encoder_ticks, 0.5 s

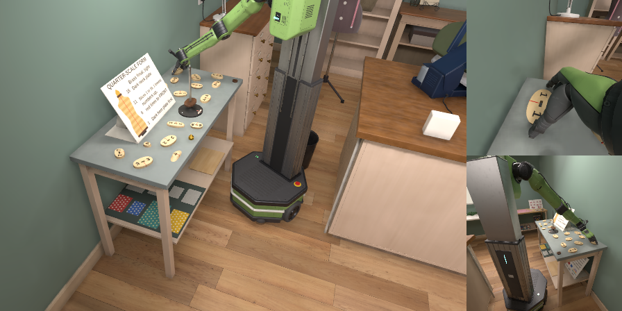R joints 4 42 35 -65 157, 201 -707 801, 14 -48 -87, -94 -34 4, 71, tips 15 -12 123, 15 104 124, 6 43 74, -10 40 66. Torso joints 838. Base. Camera 1427 982 1811, -56 -52 -64, -72 69 6
2089,2531,2452,1309,3830,71,15,-12,123,15,104,124,6,43,74,-10,40,66,838,0,0,2048

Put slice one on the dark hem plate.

2116,2528,2395,1359,3817,71,15,-12,123,15,105,124,6,43,74,-10,41,66,838,0,0,2048
